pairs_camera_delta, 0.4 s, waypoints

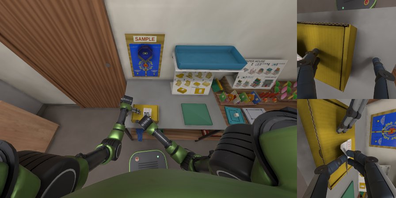R -18 144 880, 1 -34 94, 1 -94 -34, 0, tips 0 -6 145, 12 7 146, -12 6 146. L -153 138 959, 34 52 79, -94 15 31, 126, tips 0 75 146, 12 -73 147, -12 -74 147. Base. Head -6 57. Camera 1725, 0 -54 -84

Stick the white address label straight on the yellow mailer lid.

R: position x=+1 y=+2 z=+9 rotation rx=+7.4 ry=-0.8 rz=-1.4 thumb thumb_x=+0 thumb_y=+6 thumb_z=-2 index index_x=+0 index_y=-5 index_z=-2 middle middle_x=+0 middle_y=-5 middle_z=-2 | L: position x=+7 y=-21 z=-8 rotation rx=-0.2 ry=-1.6 rz=+0.8 grip=-5 thumb thumb_x=+0 thumb_y=+0 thumb_z=+0 index index_x=+0 index_y=+7 index_z=+2 middle middle_x=+0 middle_y=+12 middle_z=+4 | base forward=+0 left=+0 turn_left=+0.0 | head pan=+0.2 tilt=+0.0
